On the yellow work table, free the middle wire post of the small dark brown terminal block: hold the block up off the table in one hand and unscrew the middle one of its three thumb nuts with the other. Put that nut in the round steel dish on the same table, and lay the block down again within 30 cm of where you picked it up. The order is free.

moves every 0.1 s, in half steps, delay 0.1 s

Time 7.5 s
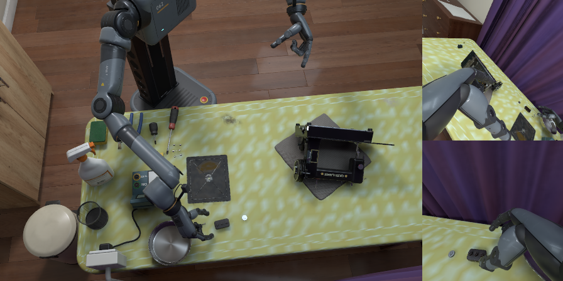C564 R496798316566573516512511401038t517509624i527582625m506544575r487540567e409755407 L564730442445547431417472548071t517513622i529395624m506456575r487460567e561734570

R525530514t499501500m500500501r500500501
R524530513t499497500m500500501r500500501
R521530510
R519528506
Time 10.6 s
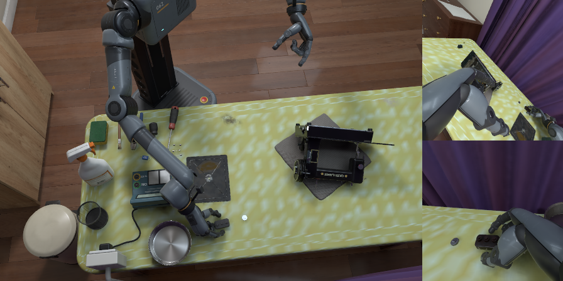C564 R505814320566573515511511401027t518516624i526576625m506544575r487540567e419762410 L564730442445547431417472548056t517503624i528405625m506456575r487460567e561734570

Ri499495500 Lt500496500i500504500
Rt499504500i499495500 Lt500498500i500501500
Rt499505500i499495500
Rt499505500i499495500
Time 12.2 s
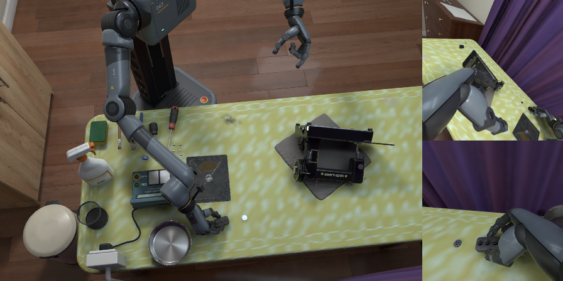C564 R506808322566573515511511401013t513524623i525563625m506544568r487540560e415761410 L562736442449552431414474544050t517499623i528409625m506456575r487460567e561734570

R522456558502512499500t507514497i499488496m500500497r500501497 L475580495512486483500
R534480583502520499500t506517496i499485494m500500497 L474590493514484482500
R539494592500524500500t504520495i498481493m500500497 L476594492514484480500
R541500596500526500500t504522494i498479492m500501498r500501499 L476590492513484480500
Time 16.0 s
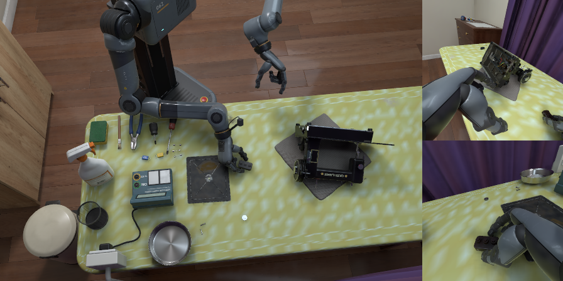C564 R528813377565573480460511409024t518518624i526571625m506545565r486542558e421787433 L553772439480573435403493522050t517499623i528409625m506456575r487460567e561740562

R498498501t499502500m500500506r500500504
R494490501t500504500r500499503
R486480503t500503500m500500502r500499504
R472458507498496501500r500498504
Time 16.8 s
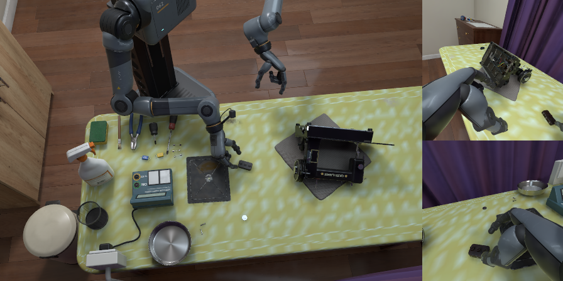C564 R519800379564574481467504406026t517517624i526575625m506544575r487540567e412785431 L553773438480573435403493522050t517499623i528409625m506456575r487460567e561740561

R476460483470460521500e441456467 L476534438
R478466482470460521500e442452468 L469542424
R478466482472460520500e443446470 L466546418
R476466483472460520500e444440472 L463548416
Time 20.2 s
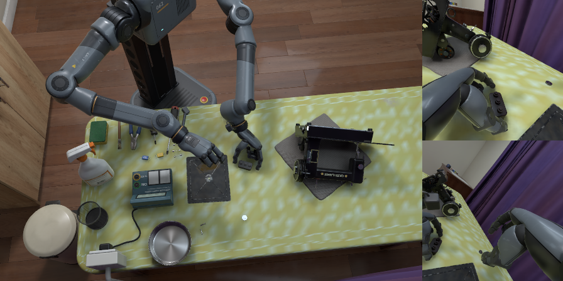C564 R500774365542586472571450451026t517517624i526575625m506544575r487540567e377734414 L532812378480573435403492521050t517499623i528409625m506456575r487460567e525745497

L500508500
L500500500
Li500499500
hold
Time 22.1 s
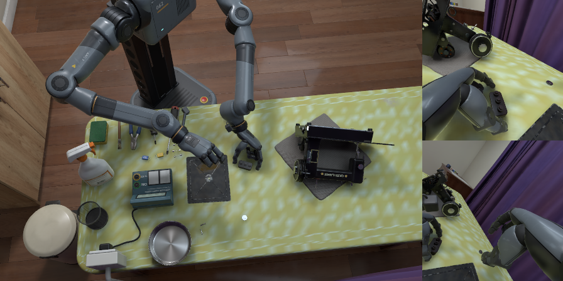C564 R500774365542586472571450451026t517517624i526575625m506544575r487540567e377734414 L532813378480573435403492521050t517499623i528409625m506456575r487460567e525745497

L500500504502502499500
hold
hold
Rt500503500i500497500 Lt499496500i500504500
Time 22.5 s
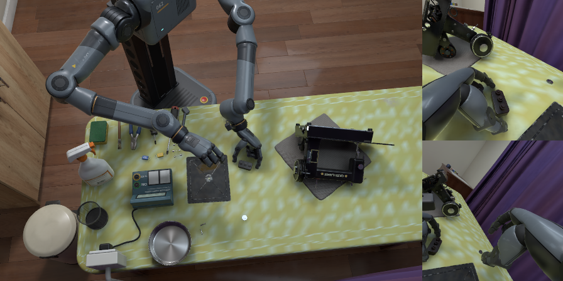C564 R500774365541586471571450451026t517517624i526575625m506544575r487540567e377734414 L532813379480573435403492522050t517499623i528409625m506456575r487460567e527745498

Rt500508500i499491500 Lt499494500i499506500
Rt500512500i499487500 Lt500494500
Rt500511500i499489500 Lt500495500i500506500
Rt500504500 Lt500495500i500505500
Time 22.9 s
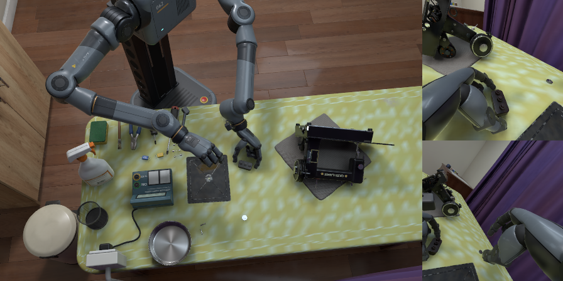C564 R500774365542586471571450451015t517524624i525567625m506544575r487540567e377734414 L532813379480573435403492522044t517496623i527414625m506456575r487460567e527745498

Rt500503500 Lt499495500i499505500
Rt500500499i500498499 Li499505500
Rt500505499i499494498m500500499r500500499 Lt499496500i499505500
Rt499500500i500499500m500500501r500500499 Lt499496500i499505500
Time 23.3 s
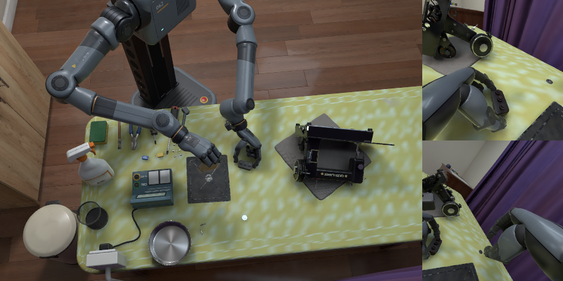C564 R500774365542586471571450451005t517530623i525560625m506544575r487540567e377734414 L532813379480573435403492522038t518492623i526421625m506456575r487460567e527745498

Rt500504499i500496499m500500499 Lt499496500i499505500
Rt501508498i500493498m500500497r500500497 Lt499495500i500500501
Rt500500501i500503501m500500501r500500501 Lt499489500i499510499m500500499r500500499
Rm500500501 Lt500477497i498521494m500500497r500500497
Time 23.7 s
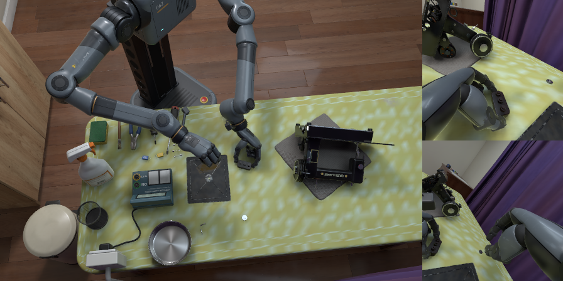C564 R500774365542586471571450451000t517534622i524555623m506544573r487540565e377734414 L532813379480573435403492522035t518492623i526424625m506456575r487460567e527745498

Rm500500502r500500502 Lt501468494i497531489
Ri500502500 L502500499t502467494i498529490m500500497r500500497
L502492499t502465493i497530490m500500497r500500497
L500482500499500498500m500500497r500500497
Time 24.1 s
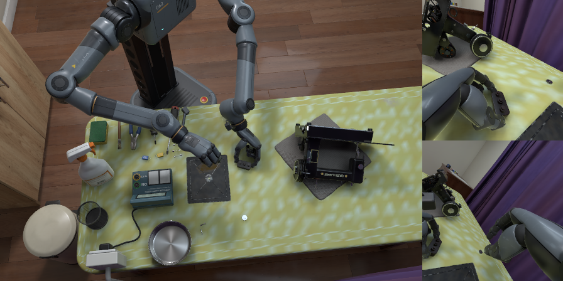C564 R500774365542586471571450451004t517532624i525560625m506544575r487540567e377734414 L532813379480573435403492522032t516490624i526427625m506456572r487460564e527745498

R505500506501496502500 L499460503499502498500t506466493m500500497r500500497
R511498513501490506500 L498444510500508500500
R520496523503482514500 L497448521500520500500t509467493m500500497r500500497
R529496532503474521500 L498460532500530500500
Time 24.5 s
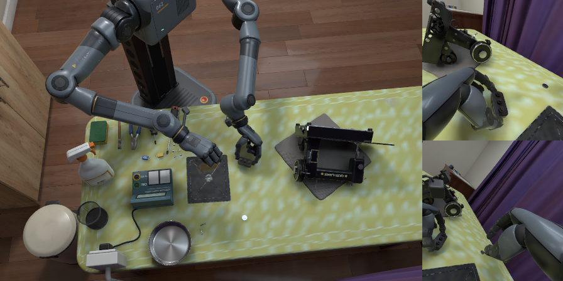C564 R501774366541587473574451453004t517532624i525560625m506544575r487540567e378732413 L532805380479573436403493524031t513489623i526426625m506456568r487460560e532741500

R534496537504468522500 L499468538500534500500m500500497r500499498
R536496538505464524500e541462480 L497474539500534500500
R538496541506464526500 L494476538501536502500
R542498549507462528500 L494476537499536503500m500499498r500499499
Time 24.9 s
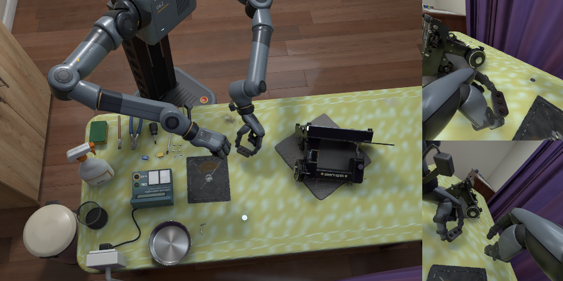C564 R509774374530594485590467472004t517532624i525560625m506544575r487540567e386720409 L531798388465574442411493546031t515489623i526426625m506456565r487459558e544737511

R546500553505460529500 L495478536498532501500
R551504558506460526500 L498482532500530500500
R552512555504472518500 L497486521501522502500
R550520547503486510500 L497490513499514503500
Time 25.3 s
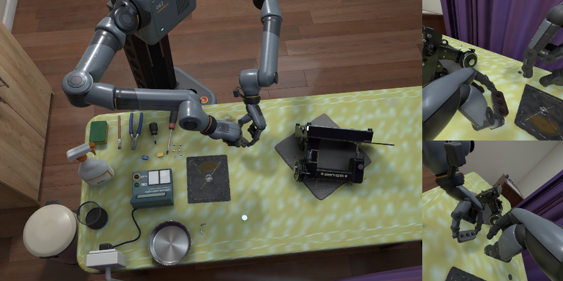C564 R518774386513599496599487500004t517532624i525560625m506544575r487540567e399722403 L529793396452574453425493566032t515489623i526426625m506455563r487458557e551734519

R536520531 L499494507
R520514519
R509506509500500500500 Lt507467493i497531489r500499499
hold
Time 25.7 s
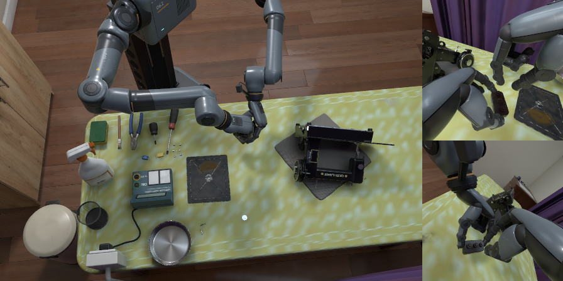C564 R526778394508600498599492506004t517532624i525560625m506544575r487540567e408727401 L529792398448573456429493570032t515489623i526426625m506455563r487458557e552735522

hold
hold
R501502502
R499506503
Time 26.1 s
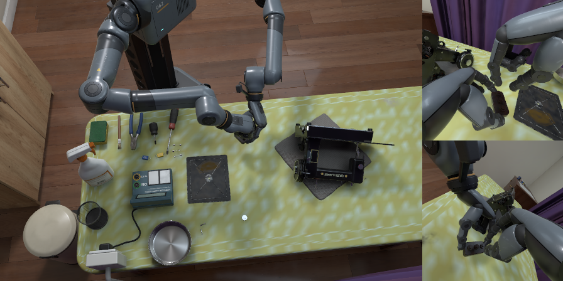C564 R526778394508600498599492506004t517532624i525560625m506544575r487540567e409727401 L529792398448573456429492570032t516489624i526426625m506455563r486457556e552735522

R499508503
R499508503499500498500
R500510504 Lt507467493
R500510504
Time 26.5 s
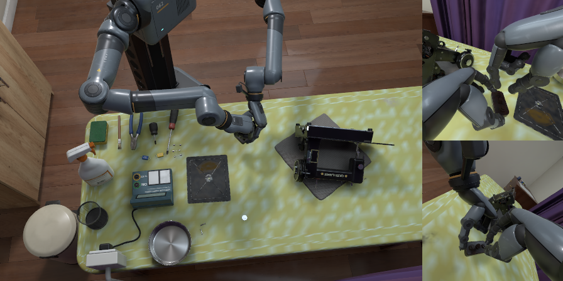C564 R526780395509600497599491506004t517532624i525560625m506544575r487540567e408728401 L529792398448573456429492570032t516489624i526426625m506455563r486457556e552735522

R500508504
R500508504
R498510505
R498510505
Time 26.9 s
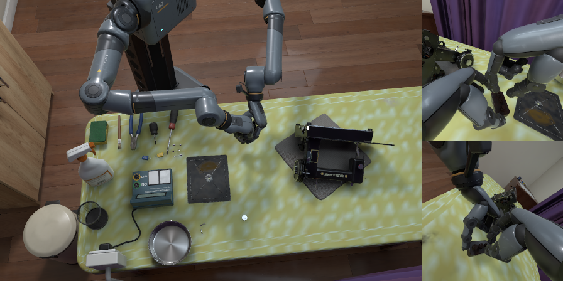C564 R526782396509600497599491506004t517532624i525560625m506544575r487540567e408729401 L529792398448573456429492570032t518489624i526426625m506455563r486457556e552735522

R499510503499498498500
R499510503
R499510503
R501508502
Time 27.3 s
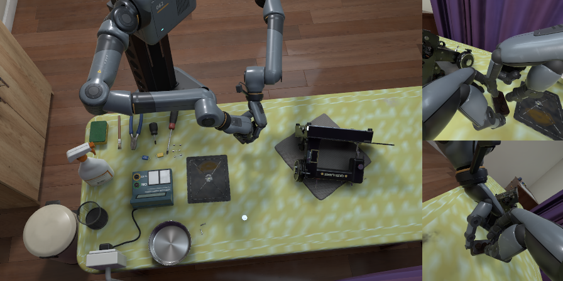C564 R526785396510599497599490507004t517532624i525560625m506544575r487540567e408730401 L529792398448573456429492570032t518489624i526426625m506455563r486457556e552735522

R501508502
R500510500
R500510500
R500510500
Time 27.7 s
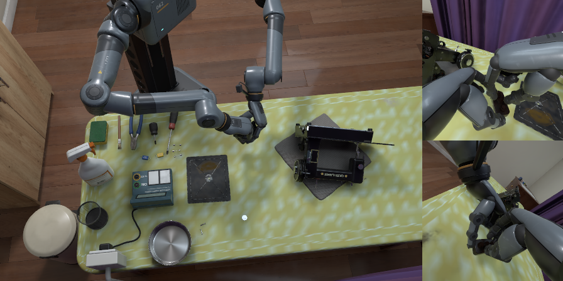C564 R526787397510599497599490507004t517532624i525560625m506544575r487540567e408731401 L529792398448573456429492570032t518489624i526426625m506455563r486457556e552735522

R500510500
R500510500
R500498500 L500498500
R498496501t500501499
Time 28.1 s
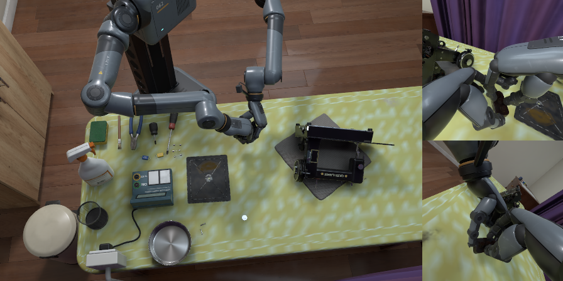C564 R526788397510599497599490507004t517532624i525560625m506544575r487540567e408732401 L529792398448573456429493570032t517489624i526426625m506455563r486457556e552735522

hold
hold
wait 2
R499500503502500499500i500498500
R499498503t500504500i499496500
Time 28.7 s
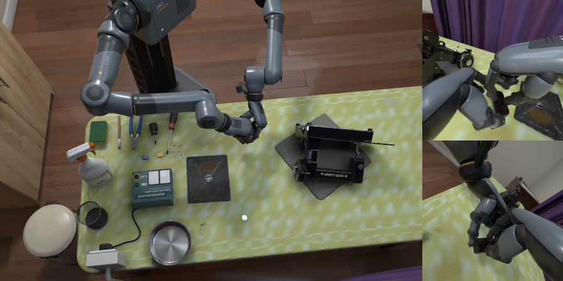C564 R526788397510599497599490507003t516532623i525560625m506544575r487540567e408731401 L529792398448573456429493570032t517489624i526426625m506455563r486457556e552735522

Ri500495500
Rt501501500i500495500
Rt501501500i500498499
R500500500501498502500t501505498i499494497m500500499r500500499
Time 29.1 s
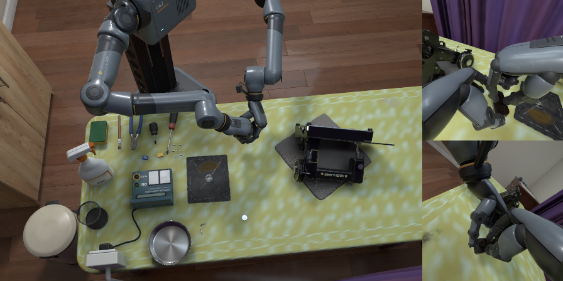C564 R526788397510599498599490507000t516534623i524557625m506544575r487540567e408731401 L529792398448573456429493570032t517489624i526426625m506455563r486457556e552735522

R500500500501486502500t501511497i499491496m500500497r500500497
R500500500500474500500t501507498i500495498
R500500500499470498500t501505499m500500497r500500497
R500500500498468501500m500500497r500500497
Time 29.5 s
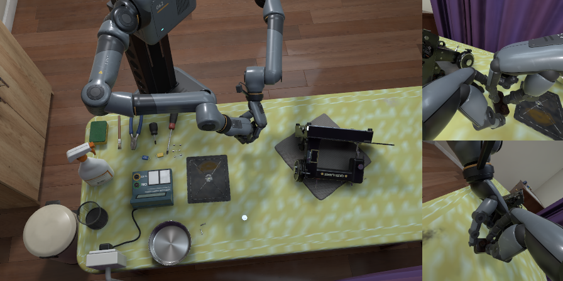C564 R526788397510600499598491517000t516535623i524556624m506544572r487540564e409731401 L529792398448573456429493570032t517489624i526426625m506455563r486457556e552735522

R502500499498466501500t501503499i500496499m500500497r500500497
R502500499500466500500t501504499m500500497r500500497
R500502500500468500500m500500497r500501498
R500502500498468501500t500505498i500495498r500501498
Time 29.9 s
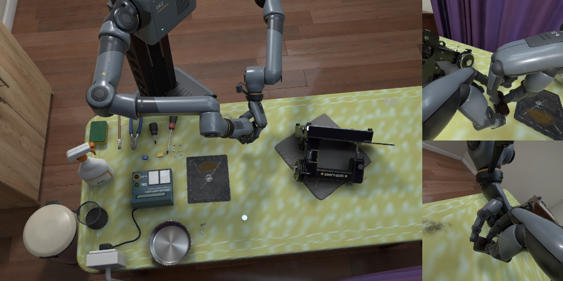C564 R526788397510599502590490542000t517534623i524556625m506544569r487540561e413733401 L529792398448573455429493570032t518489624i526426625m506455563r486457556e552735522

R502500499498466501500t500506499i500494498m500501498r500501499
R503500501500466500500
R503500501500466500500
R500500500500470500500t500507498e536502500
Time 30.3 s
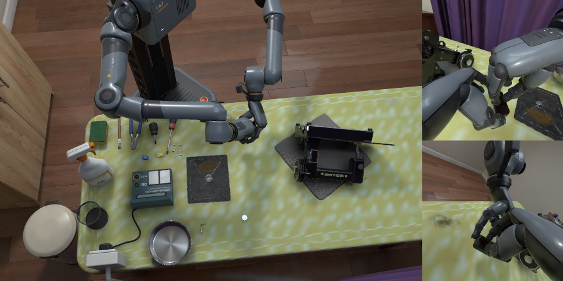C564 R526788397510599504577490563000t517534623i524556624m506545566r487541559e420736401 L529792398448573456429493570032t518489624i526426625m506455563r486457556e552735522

R500502500498482501500t500506498m500499501r500500501
R501502502498494501500m500499502
hold
R500500500 L498498501
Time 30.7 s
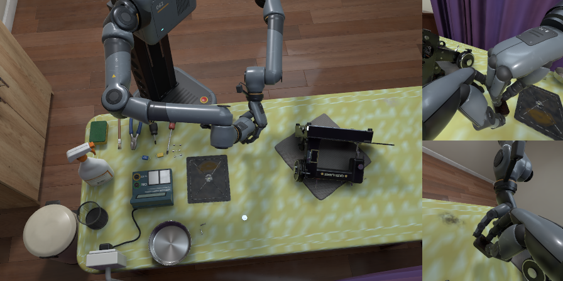C564 R526788397509599505566490574000t516535623i524555624m506544567r487542560e424736401 L529792398448573456429492570032t517489624i526426625m506455563r486457556e552735522

Rt501504499i500497499
R499498498499506498500t500501500i500499500
R499496498496514497500t500499500i500501500
R498496496496522496500t500499500i500501500
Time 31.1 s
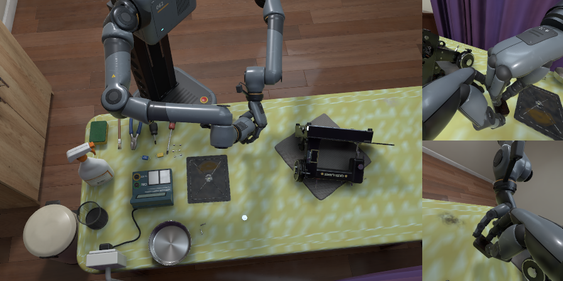C564 R526787397509599505568490573000t516534623i524556625m506544568r487542560e423736401 L529792398448573455429492570032t517489624i526426625m506455563r486457556e552735522

R499498498497528495500t500498500i500502500
R504498498498532496500t500498500i500502500
R505498497498532496500
R502498490498524496500i500502500r500500501
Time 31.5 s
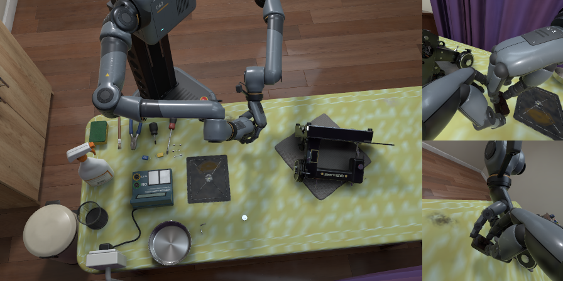C564 R527787396513599499583490555002t516532623i525558625m506544568r487542560e415734401 L529792398448573456429492570032t518489624i526426625m506455563r486457556e552735522

R493500486501516497500i500502500m500500503r500499503
R480500501t501500500i500502500m500500505r500499505
R478500522500502500500m500500505r500499505
R492500529t501499500
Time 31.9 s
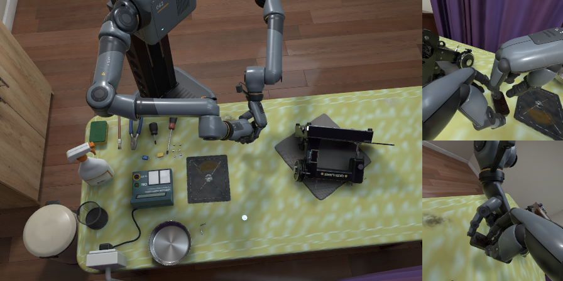C564 R525787395514599498588489546004t516532623i525561625m506544571r487541563e412733401 L529792398448573456429492570032t518489624i526426625m506455563r486457556e552735522

R512500521
R528500497m500500501e530502497
R527500478m500500501
R506498472m500500501
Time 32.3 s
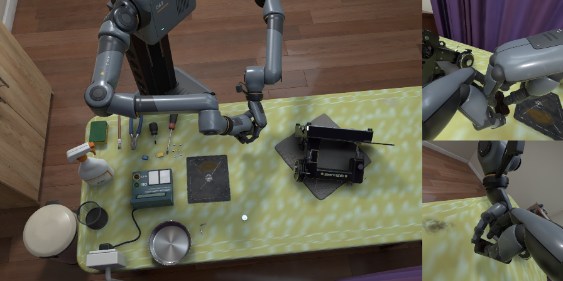C564 R527787398513599498588489546006t517530623i525561625m506544574r487540566e414733401 L529792398448573455429493570032t518489624i526426625m506455563r486457556e552735522

R486498480
R472500503r500500501
R474500524
R492500529
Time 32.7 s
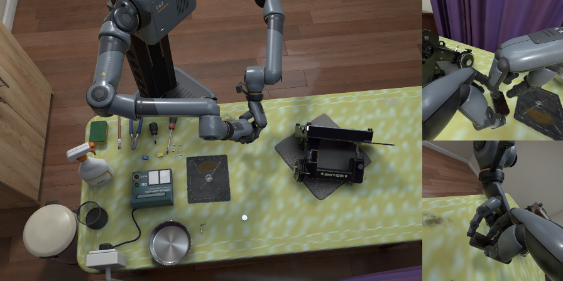C564 R525787395514599498588489546005t517531623i525561625m506544574r487540566e412732401 L529792398448573456429492570032t518489624i526426625m506455563r486457556e552735522

R514500520
R528500497
R527500478
R507500474
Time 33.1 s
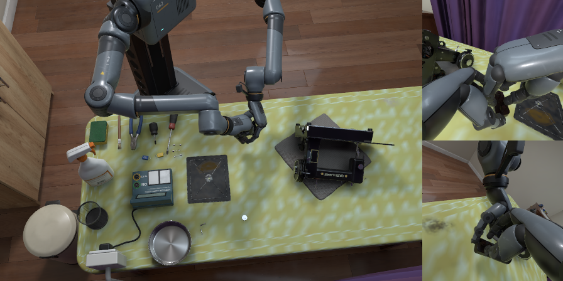C564 R527787398513599498588489546005t517531623i525561625m506544574r487540567e413733401 L529792398448573455429493570032t518489624i526426625m506455563r486457556e552735522

R484500481t500501500
R472498503
R474498524
R494500528
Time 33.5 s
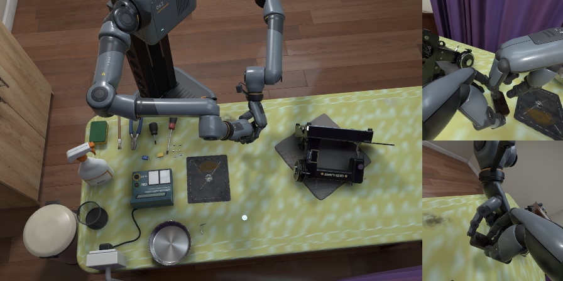C564 R525787395514599498588489546005t517531623i525561625m506544574r487540567e412733401 L529792398448573456429492570032t518489624i526426625m506455563r486457556e552735522

R514500520
R526500498e523500497
R524500477
R506498472
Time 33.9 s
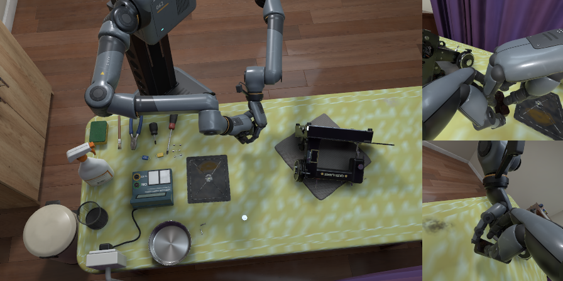C564 R527787398513599498588489546005t517531623i525561625m506544574r487540567e412732401 L529792398448573455429493570032t518489624i526426625m506455563r486457556e552735522

R486500480
R475500503
R475498526
R492500529
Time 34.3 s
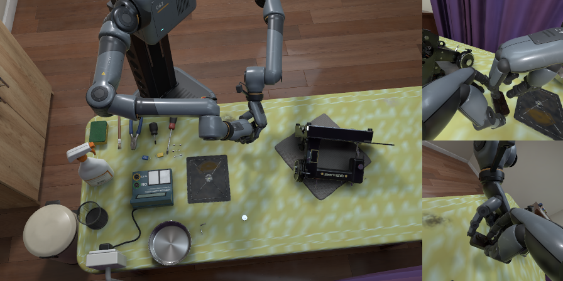C564 R525787395514599498588489546005t517531623i525561625m506544574r487540567e412732401 L529792398448573456429492570032t518489624i526426625m506455563r486457556e552735522

R514500520
R528500497
R526500476
R506500472
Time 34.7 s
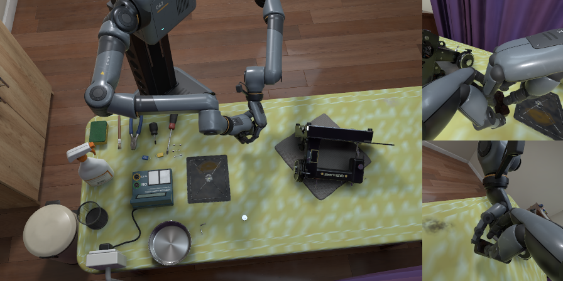C564 R527787398513599498588489546005t517531623i525561625m506544574r487540567e413733401 L529792398448573455429493570032t518489624i526426625m506455563r486457556e552735522

R484500481
R472498503
R474498524
R494500528
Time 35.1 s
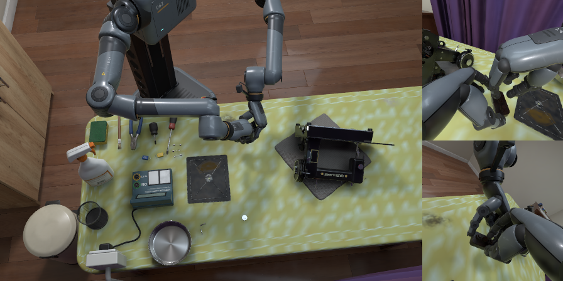C564 R525787395514599498588489546005t517531623i525561625m506544574r487540567e412733401 L529792398448573456429492570032t518489624i526426625m506455563r486457556e552735522

R515500522
R526500498e523502497
R524500477e528502497
R506498472
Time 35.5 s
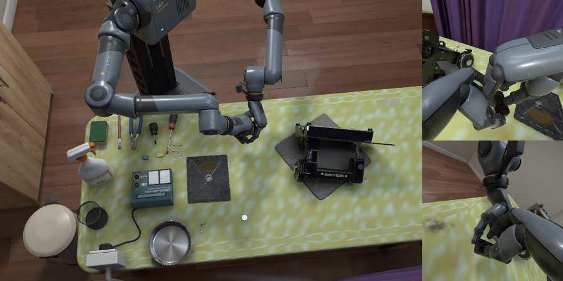C564 R527787397513599498588489546005t517531623i525561625m506544574r487540567e414733401 L529792398448573455429492570032t518489624i526426625m506455563r486457556e552735522

R486500480
R475500503
R474500524
R492500529
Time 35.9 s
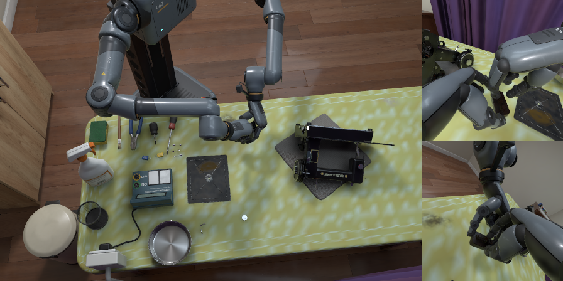C564 R524787396514599498588489546005t517531623i525561625m506544574r487540567e410732401 L529792398448573456429492570032t518489624i526426625m506455563r486457556e552735522

R514498520
R528500497
R526500476
R507500474
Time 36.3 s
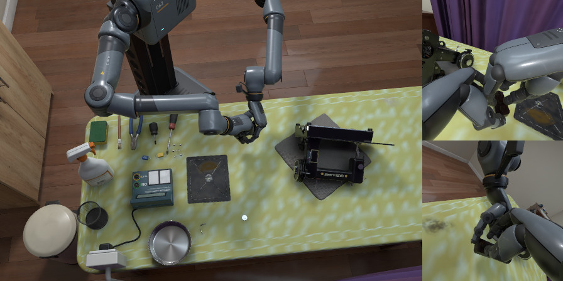C564 R527787397513599498588489546005t517531624i525561625m506544574r487540567e414733401 L529792398448573455429493570032t518489624i526426625m506455563r486457556e552735522

R484500481
R472498503
R474498524
R494500528
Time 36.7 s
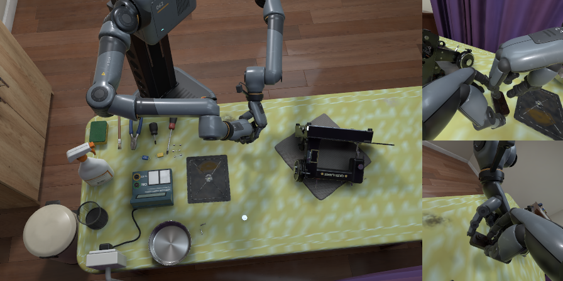C564 R524787396514599498588489546005t517531623i525561625m506544574r487540567e410732401 L529792398448573456429492570032t518489624i526426625m506455563r486457556e552735522

R514500520
R526500498e523500497
R525500479
R507498474
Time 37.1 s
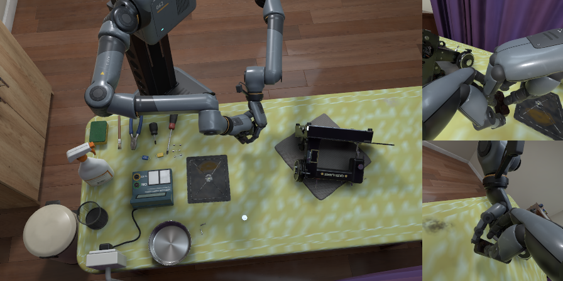C564 R526787398513599498588489546005t517531623i525561625m506544574r487540567e412732401 L529792398448573455429493570032t518489624i526426625m506455563r486457556e552735522

R486500480
R474500502
R474500524
R492500529
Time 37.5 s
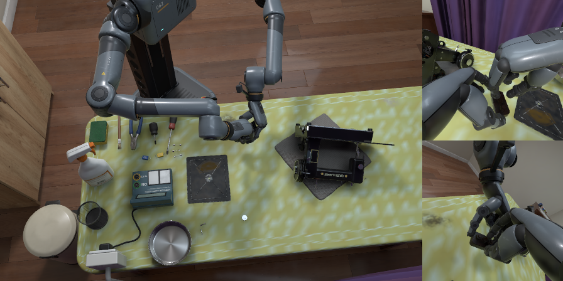C564 R525787395514599498588489546005t517531623i525561625m506544574r487540567e412732401 L529792398448573456429492570032t518489624i526426625m506455563r486457556e552735522

R512498521
R520500499504502503500
R514502482505506506500
R505502487504508504500
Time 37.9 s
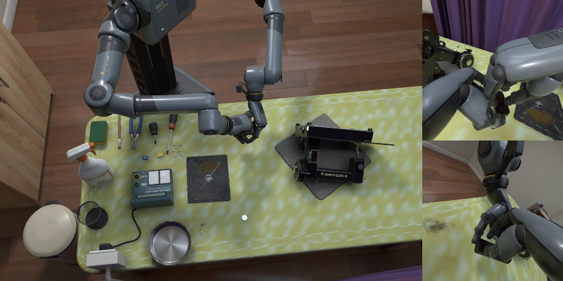C564 R526787398513599499588489546005t517531623i525561625m506544574r487540567e412732401 L529792398448573455429493570032t518489624i526426625m506455563r486457556e552735522

R496504496504508503500
R496502500503506501500
hold
hold
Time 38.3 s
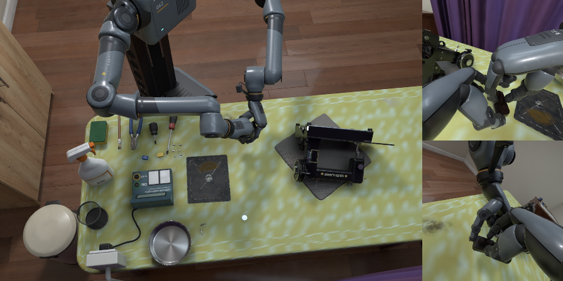C564 R526787397510599501591490540005t517531623i525561625m506544574r487540567e413732401 L529792398448573456429493570032t518489624i526426625m506455563r486457556e552735522

Rt500502500i500498500
Rt500505500i500496500
Ri500496500
Rt500504500i500495500
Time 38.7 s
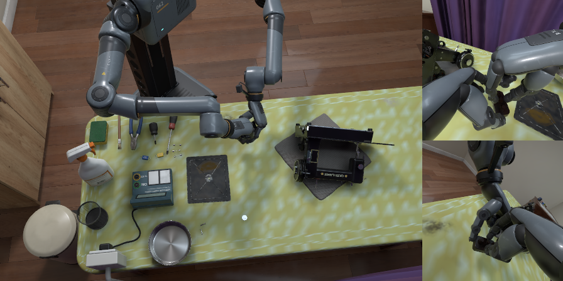C564 R526787397510599501591490540001t517534624i525559625m506544574r487540567e413732401 L529792398448573456429492570032t518489624i526426625m506455563r486457556e552735522

Rt500501500i500499500
Rt501505498i500495498m500500499r500500498
Rt501508497i500493497m500500497r500500497 Lt504467493
hold
